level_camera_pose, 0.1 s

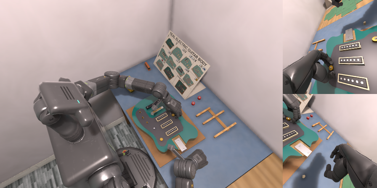R 182 933 191, 0 100 0, 81 0 58, 12, tips 18 28 106, 17 66 107, 7 44 74, -10 40 66, -21 39 60. L 114 1000 480, 0 100 0, -88 -1 48, 22, tips 15 -28 124, 24 -66 125, 6 -66 125, -10 -40 66, -21 -39 59. Base. Camera 1890, -7 84 54, 100 9 0
R545733298500600500581500558012t500500500i500500500m500500500r500500500l500500500 L529750370500600500412499548022t500500500i500500500m500500500r500500500l500500500 B500500500

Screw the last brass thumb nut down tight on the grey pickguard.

Rr500500499l500501500 L529750370499600500400499507023
